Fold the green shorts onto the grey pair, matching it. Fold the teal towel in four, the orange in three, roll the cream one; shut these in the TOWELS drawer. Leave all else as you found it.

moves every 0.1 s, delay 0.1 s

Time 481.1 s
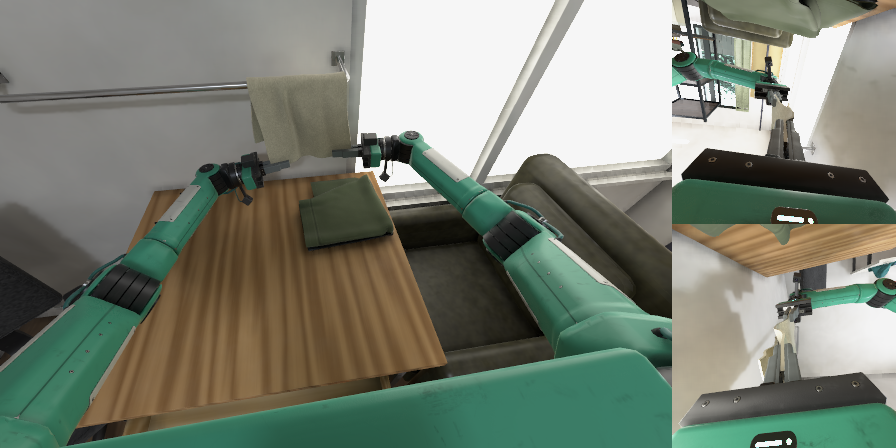C549 R498607410400506500500501400004e590602324 L465612406596490525475500597004e402610299 E491549

R500499498
hold
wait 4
R500495493500499500500 L500495493500501501500
R501492486500498500500 L501491486
R502489481500498501500 L501486480500501501500
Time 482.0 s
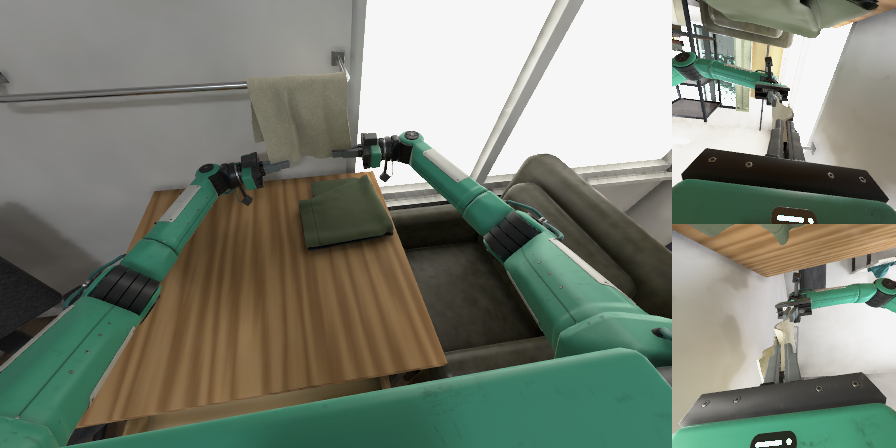C549 R498607409400506500500500400004e591602324 L465612405597490524476500597004e401610299 E491549

R503486478500498501500 L501484476500502501500e481501488
R503484475499497501500 L501482473500503502500
R503484474499497501500 L501480472
R503484474500497501500 L502479472500502501500
R503481474500497501500 L501479473500502502500
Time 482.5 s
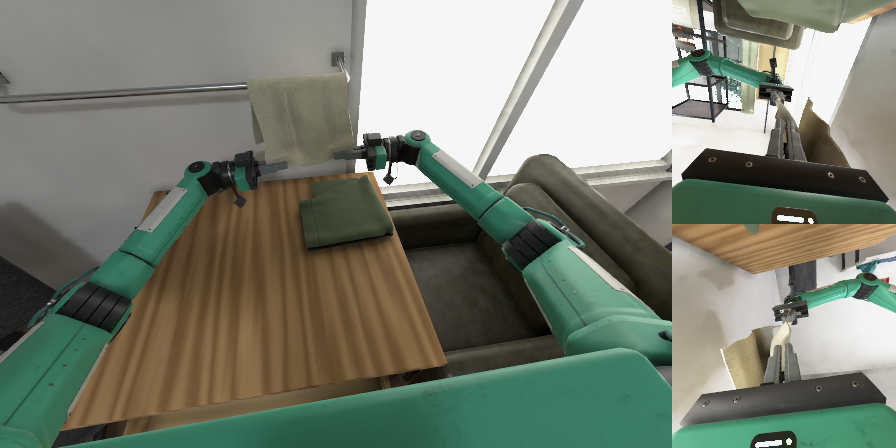C549 R500599397400505495505499400004e602603318 L466603392597493521479500598004e387613289 E491549

R503477475500497501500 L501473475500503502500
R502472476500497502500 L501468476500503502500
R503467476500497502500e513490498 L501463476
R503464475500497501500 L501461475500502501500
R502461475500497501500 L501459475500503502500e481480498
